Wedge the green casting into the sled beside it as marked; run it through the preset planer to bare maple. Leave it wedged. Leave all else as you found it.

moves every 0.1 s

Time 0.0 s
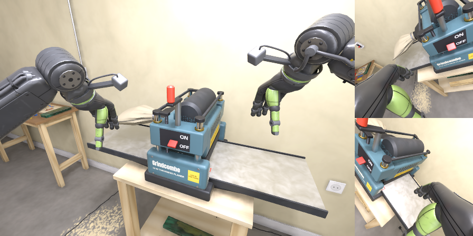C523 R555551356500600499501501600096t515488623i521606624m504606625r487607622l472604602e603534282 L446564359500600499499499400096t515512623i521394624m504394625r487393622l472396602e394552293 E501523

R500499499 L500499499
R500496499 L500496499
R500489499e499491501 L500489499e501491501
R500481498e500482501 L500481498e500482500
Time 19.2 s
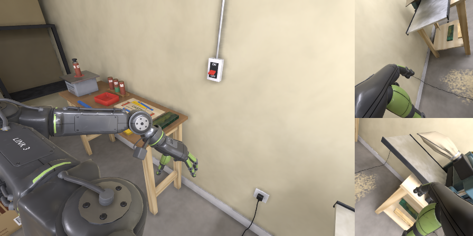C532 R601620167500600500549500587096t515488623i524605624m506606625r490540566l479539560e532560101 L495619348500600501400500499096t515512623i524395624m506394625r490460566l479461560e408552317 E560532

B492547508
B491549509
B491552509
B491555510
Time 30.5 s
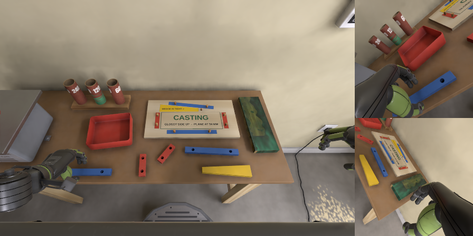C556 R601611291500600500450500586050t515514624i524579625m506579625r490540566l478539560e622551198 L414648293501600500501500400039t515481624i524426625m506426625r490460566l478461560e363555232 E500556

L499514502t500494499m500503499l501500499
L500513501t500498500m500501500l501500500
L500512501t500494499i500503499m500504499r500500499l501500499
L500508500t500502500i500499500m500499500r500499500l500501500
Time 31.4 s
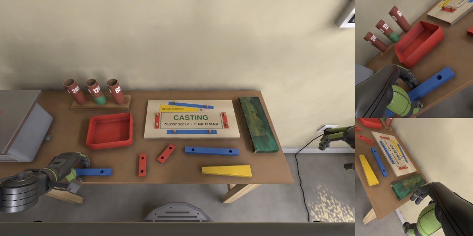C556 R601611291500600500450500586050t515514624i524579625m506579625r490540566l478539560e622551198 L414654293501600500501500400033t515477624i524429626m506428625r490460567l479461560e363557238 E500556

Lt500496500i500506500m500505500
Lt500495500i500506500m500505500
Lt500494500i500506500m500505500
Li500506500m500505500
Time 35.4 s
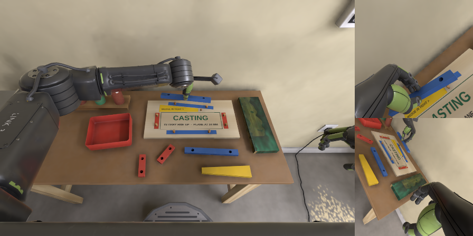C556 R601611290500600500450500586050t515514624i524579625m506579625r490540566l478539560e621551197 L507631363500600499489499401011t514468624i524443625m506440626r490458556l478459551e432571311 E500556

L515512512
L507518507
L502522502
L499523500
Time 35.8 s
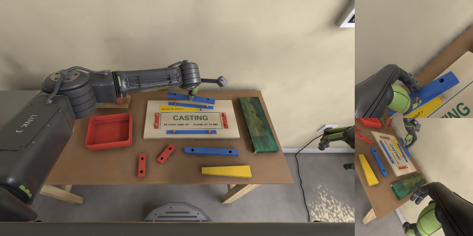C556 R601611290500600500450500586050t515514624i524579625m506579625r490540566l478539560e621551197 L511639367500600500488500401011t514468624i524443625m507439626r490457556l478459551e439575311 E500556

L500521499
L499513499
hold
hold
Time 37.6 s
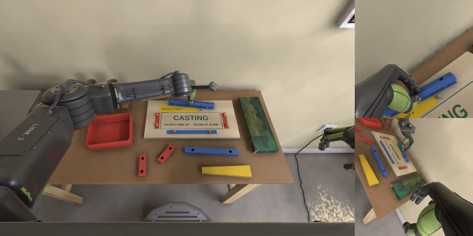C556 R601611291500600500450500586050t515514624i524579625m506579625r490540566l478539560e621551198 L512647368514599499490501401002t515463623i522449624m506443623r490457556l478459551e435581309 E500556

L499516497t501491498i500501500m500503500
L499517497t500496499i500499501m500501501r500501501l501500501
Lr500501503l501501503
L499517498
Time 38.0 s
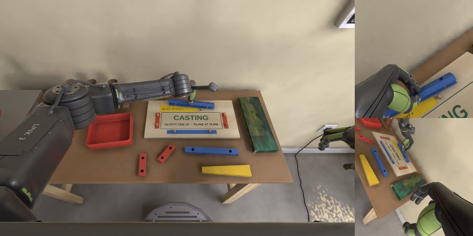C556 R601611291500600500450500586050t515514624i524579625m506579625r490540566l478539560e622551199 L512647369515599500489502401003t515464623i523449624m506443623r490458557l479459552e436582310 E500556

Lr500501503l500501503
L498515497
L498509497
L499503498
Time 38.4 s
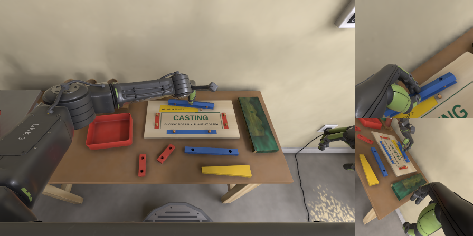C556 R601611291500600500450500586050t515514624i524579625m506579625r490540566l478539560e621551198 L512647368514599499489501401003t515464623i523448624m506443624r490459560l478460555e435581309 E500556

L501500502499499501500
L502499504499499501500r500500501
L502498504t501495499
hold
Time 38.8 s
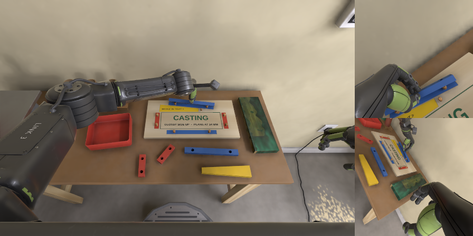C556 R601611290500600500450500586050t515514624i524579625m506579625r490540566l478539560e621551197 L513647369513599498490499400000t515461623i523447624m506444624r490459561l478460555e437581309 E500556

Li500501500
Lt500499500i500502500
hold
Li500500499
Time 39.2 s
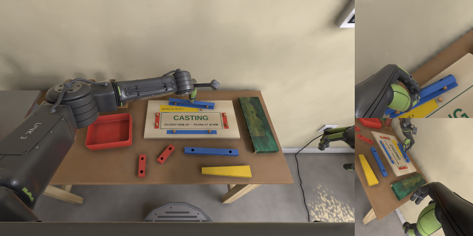C556 R601611290500600500450500586050t515514624i524579625m506579625r490540566l478539560e621551197 L513646369513599498490499400000t515460623i523448625m506444624r490459561l478460555e437581309 E500556

Lt500501500i500498500m500499500
Lt500503500i500496500m500496500
Lt500506500i500494500m500494500
Lt500519501i500484500m500483501r500500502l500500502
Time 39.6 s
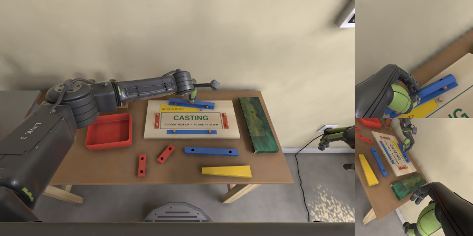C556 R601611290500600500450500586050t515514624i524579625m506579625r490540566l478539560e621551197 L513647369513599498490499400008t515464623i523443624m506439624r490459561l478460555e437581309 E500556

L499499499t500524501i500479501m500479501l501501503
Lt500520501i500479501m500482501
Li501486501r500500502l501501503
Lt500505500m500496500r500500502l500500502
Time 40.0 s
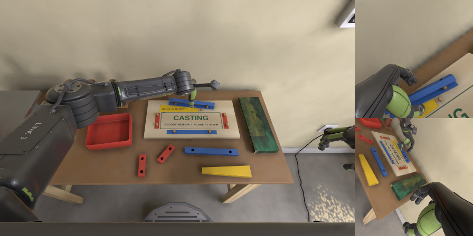C556 R601611290500600500450500586050t515514624i524579625m506579625r490540566l478539560e621551197 L513647369513599498490499400052t515486624i523420625m506419625r490459564l479461558e437581309 E500556

hold
Li500499500r500501501
Lr500501501
hold
L499500499
L499503501501500504500
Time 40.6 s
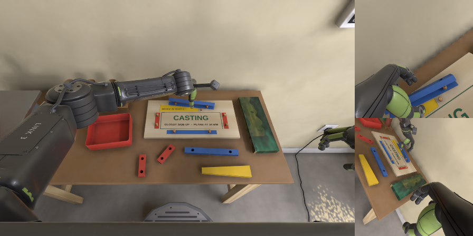C556 R601611290500600500450500586050t515514624i524579625m506579625r490540566l478539560e621551197 L512647369512599498490500400055t515488624i524419626m506418625r490460566l479461559e437581309 E500556

L499506502502501507500
L500506503502502508500
L499506502501502508500
L499503501501501505500
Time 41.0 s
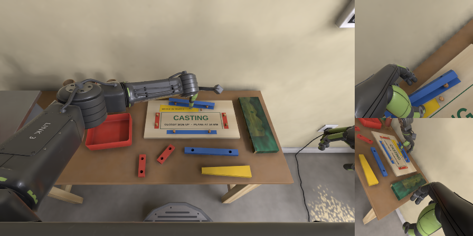C556 R601611290500600500450500586050t515514624i524579625m506579625r490540566l478539560e621551197 L512650370501600500488500401055t515488624i524419626m506418625r490460566l479461559e443581309 E500556

hold
hold
L499499499500500500500
Lt500494500i500505499m500505500
Li500505499
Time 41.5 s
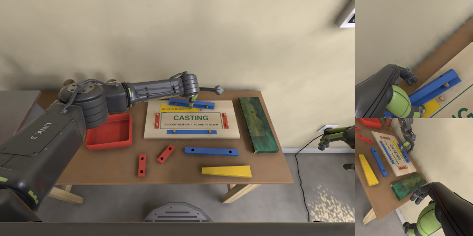C556 R601611290500600500450500586050t515514624i524579625m506579625r490540566l478539560e621551197 L512650370500600501488501401050t515486624i524421625m506420625r490460566l479461559e443581309 E500556

Li500505500m500505500
Lt500496500i500504500m500505500
Lt500497500i500504500m500505500
Lt500497500i500504500m500505500
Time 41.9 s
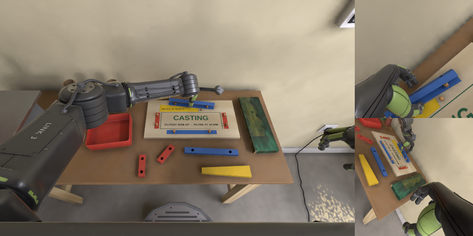C556 R601611290500600500450500586050t515514624i524579625m506579625r490540566l478539560e621551197 L512650370500600501488501401039t515481624i524426625m506427625r490460566l479461559e443581309 E500556

Lt500497500i500504500m500505500
Lt500497500i500504500m500505500
Lt500497500i500504500m500505500
Lt500497500i500504500m500505500
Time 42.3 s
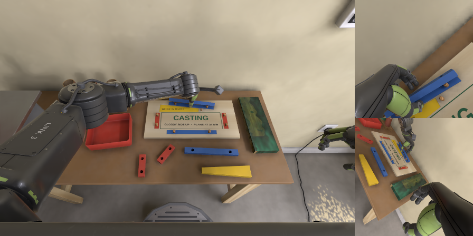C556 R601611290500600500450500586050t515514624i524579625m506579625r490540566l478539560e621551197 L512650370500600501488501401030t515478624i524431625m506433625r490460566l479461559e443581309 E500556

Lt500497500i500504500m500505500
Lt500497500i500504500m500505500
Lt499502500i500504500m500505500
Li500504500m500505500
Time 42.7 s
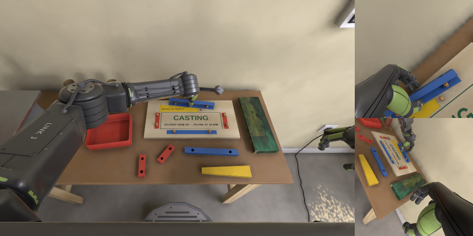C556 R601611290500600500450500586050t515514624i524579625m506579625r490540566l478539560e621551197 L512650370500600501488501401024t515476624i524436625m506439625r490460566l479461559e443581309 E500556

Li500504500m500505500
Li500504500m500505500
Li500504500m500505500
Li500504500m500505500
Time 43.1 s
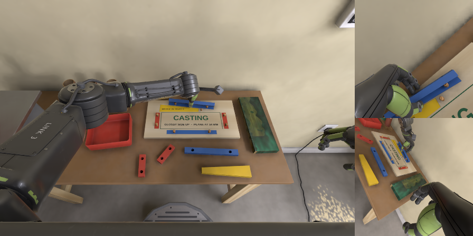C556 R601611290500600500450500586050t515514624i524579625m506579625r490540566l478539560e621551197 L512650370500600501488501401021t515478624i524441625m506444626r490460566l479461559e443581309 E500556

Li500504500m500505500
Li500504500m500500499
Li500504500m500500499
Li500505500
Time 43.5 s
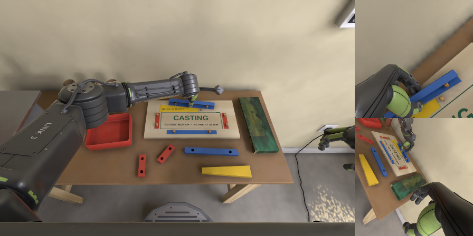C556 R601611290500600500450500586050t515514624i524579625m506579625r490540566l478539560e621551197 L512650370500600501488501401018t515478624i524445625m507445625r490460566l479461559e443581309 E500556

Li500505500
Lt501492500i499502499m500503499
Lt501491499i499502498m499504498r500500498l500500498
Lt501490499i498504498m499505499r500500497
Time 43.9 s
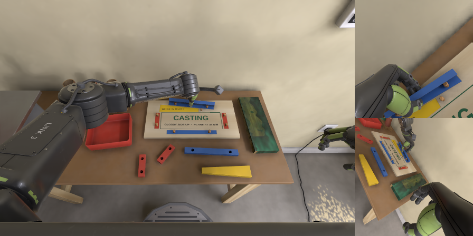C556 R601611290500600500450500586050t515514624i524579625m506579625r490540566l478539560e621551197 L512650370500600501488501401013t515474624i524446625m506446625r490460565l478461558e443581309 E500556

Lt500492498i499506498m499506498l501500497
Lt500492498i499507498m500507497r500500497
L499497499t500491498i498508497m500508496r500500497l501499498
L499490499t500489498m500508496l500500498
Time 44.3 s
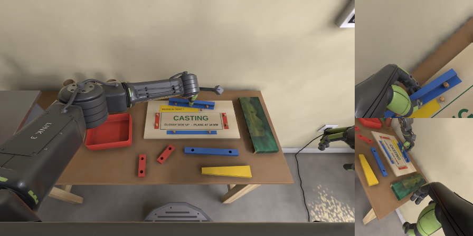C556 R601611290500600500450500586050t515514624i524579625m506579625r490540566l478539560e621551197 L512650370500600500488500401011t515473624i524447625m507447625r490460561l479460556e443581309 E500556

L499482498t501488497r500499497l500500498
L499482492500499500500t501486497i499508498m499508497l500500498e494489504
L498488485500497500500t501484496i499508497m499509496r500499498l500499498
L497493476500496500500
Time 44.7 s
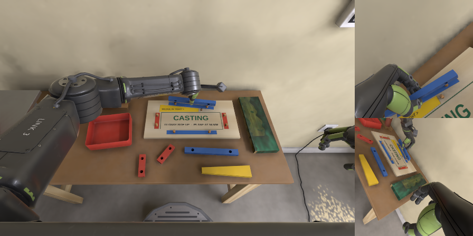C556 R601611290500600500450500586050t515514624i524579625m506579625r490540566l478539560e621551197 L512644366500600501491501400009t515473624i524449625m507448626r491459558l479460553e441577310 E500556

L497496470499495500500r499499498l500499498
L497499468499495500500
L498500469500495500500
L498502475500496500500i498507498m498509495r500499499l500499499e498502499
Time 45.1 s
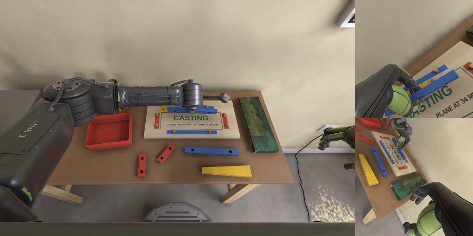C556 R601611290500600500450500586050t515514624i524579625m506579625r490540566l478539560e621551197 L511644353500600501498501400009t515473624i524449625m508448625r490458557l478459552e437579309 E500556

L498506482499497500500
L498510491
L499513496
L500508499
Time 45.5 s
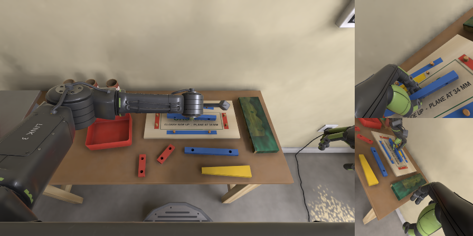C556 R601611290500600500450500586050t515514624i524579625m506579625r490540566l478539560e621551197 L511648350500600500500500400009t515473624i524449626m507448625r490457556l478458551e436581308 E500556

hold
L499499499
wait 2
L499501499
L499503499
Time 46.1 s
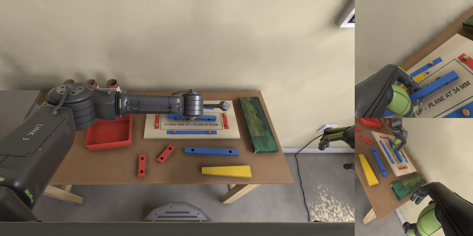C556 R601611290500600500450500586050t515514624i524579625m506579625r490540566l478539560e621551197 L511649350500600500500500400009t515473624i524449626m507448625r490457556l478458551e437582308 E500556

hold
hold
hold
Lt501492499i499503499m499505498
Lt501500500i500501500m500501500
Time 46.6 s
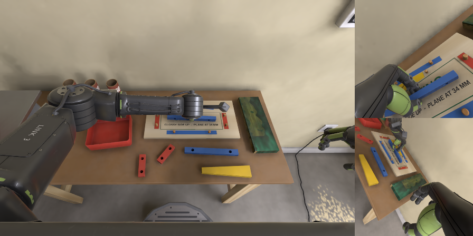C556 R601611290500600500450500586050t515514624i524579625m506579625r490540566l478539560e621551197 L511650349500600500500500400010t515473624i524449626m507448626r490457556l478458551e437582308 E500556

Lt500502500i500498500m500498500
Lt500504500i501493501m500496500
Lt500509499i500485499m501481500r500501502l500501501
Lt500520499i501474499m500478499r500501504l500500503
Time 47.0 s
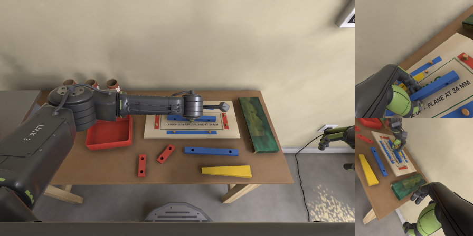C556 R601611290500600500450500586050t515514624i524579625m506579625r490540566l478539560e621551197 L511650349500600500500500400021t515478624i525442626m507442626r490458557l478458551e437582308 E500556

Lt500515500i499480499m499476499l500501503
Lt500506500i499484499r500501507l501502506
Lt500498500i499493500r500501505
Lr500501505l500500503
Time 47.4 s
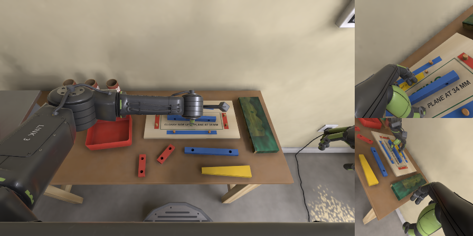C556 R601611290500600500450500586050t515514624i524579625m506579625r490540566l478539560e621551197 L511650349500600500500500400056t515490624i524420625m506418625r490459564l479461557e437582308 E500556

Lt500498500l500500502
hold
hold
L499491499
L499484498
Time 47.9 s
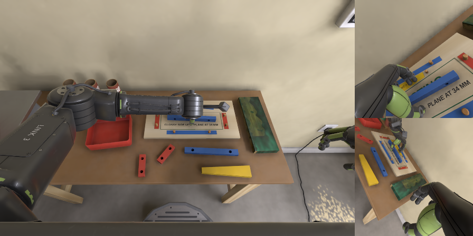C556 R601611290500600500450500586050t515514624i524579625m506579625r490540566l478539560e621551197 L511649349500600500500500400055t515488624i524418625m506418625r490460566l478461559e437582308 E500556

L499484494
L499489489500501500500
L499494483500502501500
L499497479501503500500e497497501
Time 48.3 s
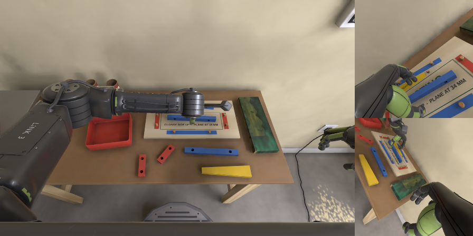C556 R601611290500600500450500586050t515514624i524579625m506579625r490540566l478539560e621551197 L511644345500600500498500400055t515488624i524418625m506418625r490460566l478461559e435580309 E500556

L499500480e497500500
L499502484500502500500
L499506490
L499507496
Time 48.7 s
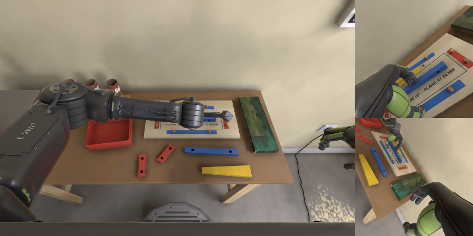C556 R601611291500600500450500586050t515514624i524579625m506579625r490540566l478539560e621551197 L511645339500600500495500400055t515488624i524418625m506418625r490460566l478461559e433581309 E500556

L500505499
L500503498
L499503495
L499503492m500500501
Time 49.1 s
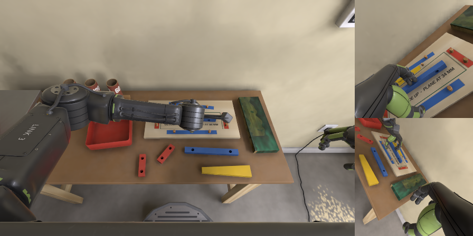C556 R601611291500600500450500586050t515514624i524579625m506579625r490540566l478539560e621551198 L511646339500600501496501400056t515488624i524417625m506418625r490460566l478461559e434582308 E500556

L499503490
L499503489
L498504489i500503500
L498504491
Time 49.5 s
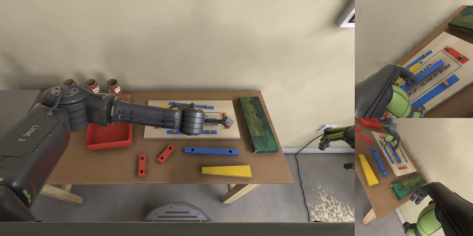C556 R601611291500600500450500586050t515514624i524579625m506579625r490540566l478539560e621551198 L511646335500600501495501400055t515488624i524419625m506418626r490460566l478461559e433583308 E500556

L498502492
L499499493
L499493496i500499500
L499487502
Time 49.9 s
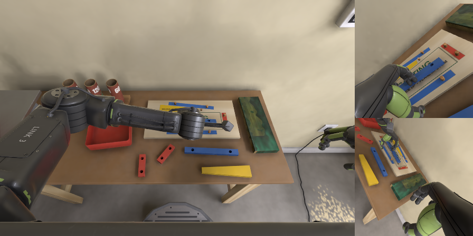C556 R601611290500600500450500586050t515514624i524579625m506579625r490540566l478539560e621551197 L510646332500600500495500400055t515488624i524419625m506418626r490460566l478461559e433583307 E500556

L500490511e502490504
L501496519
L500500524
L500500523
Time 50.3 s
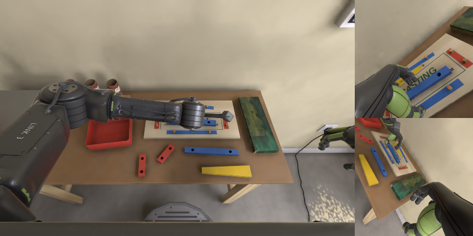C556 R601611290500600500450500586050t515514624i524579625m506579625r490540566l478539560e621551197 L511644339500600500495500400055t515488624i524418625m506418626r490460566l478461559e433580309 E500556

L500500514
hold
hold
L499498499
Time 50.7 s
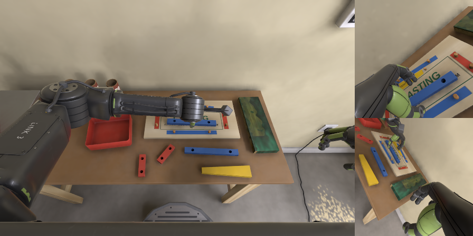C556 R601611290500600500450500586050t515514624i524579625m506579625r490540566l478539560e621551197 L511644343500600500495500400055t515488624i524418625m506418626r490460566l478461559e434580309 E500556

L499499499t500494500i500505500m500506499
L499504500t500490500
L499509499t500495500i500505500
L499511499t500496500i500505500m500505500
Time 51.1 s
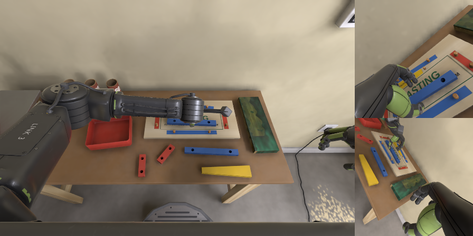C556 R601611290500600500450500586050t515514624i524579625m506579625r490540566l478539560e621551197 L511646343500600500495500400043t515481624i524423625m506424625r490460566l478461559e434581308 E500556

L499511499t500497500i500505500
L499511499t501500500i500501500m500500501
L500510499t501494499i500503499m500502499r500500499e504503499
L500506499t500498500i500501500m500501500r499500500
